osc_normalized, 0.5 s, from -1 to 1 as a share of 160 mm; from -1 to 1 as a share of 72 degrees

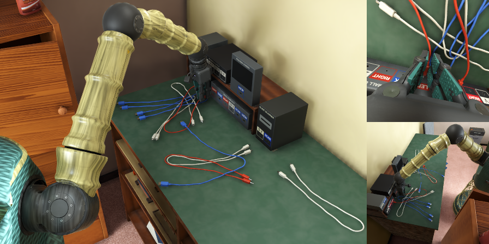R 852 -508 866, 8 -11 -99, 81 59 0, 10. Base. Camera -583 -614 1862, 78 11 -62, 11 -99 -3

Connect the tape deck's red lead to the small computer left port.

[0.040, -0.053, -0.001, 0.000, 0.000, 0.000, 1.00, 0.000, 0.000, 0.000]
